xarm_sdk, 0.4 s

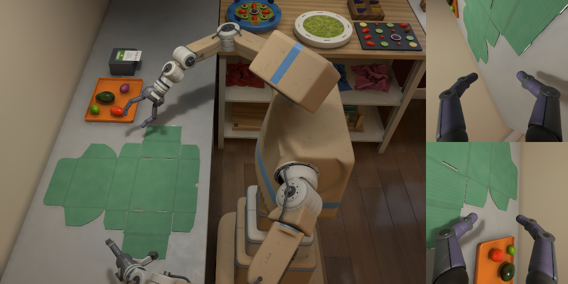R 586 -226 105, 62 53 -57, 66 3 75, 72, tips 0 -45 146, 0 44 147. L 547 336 95, 56 -60 -57, -37 43 -82, 72, tips 0 45 146, 0 -44 147. Base. Camera 225 843 1219, 3 -65 -76, -100 -5 0
right.set_servo_cartesian([586.3, -226.1, 104.8, 127.4, -19.4, 116.4])
right.set_gripper_position(484)
right.move_thumb(0.0, -44.6, 146.3)
right.move_index(0.0, 43.9, 146.7)
left.set_servo_cartesian([546.7, 336.3, 95.2, -124.4, 1.3, -137.7])
left.set_gripper_position(485)
left.move_thumb(0.0, 44.8, 145.6)
left.move_index(0.0, -43.8, 146.8)
base.move(0.0, 0.0, 0.0)

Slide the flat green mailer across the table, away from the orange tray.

right.set_servo_cartesian([586.4, -227.1, 104.6, 127.4, -19.4, 116.5])
right.set_gripper_position(489)
right.move_thumb(0.0, -44.8, 146.3)
right.move_index(0.0, 44.4, 146.8)
left.set_servo_cartesian([585.2, 247.7, 101.9, -128.8, -23.6, -121.7])
left.set_gripper_position(486)
left.move_thumb(0.0, 44.9, 145.6)
left.move_index(0.0, -44.4, 146.9)
base.move(0.0, 0.1, 0.0)
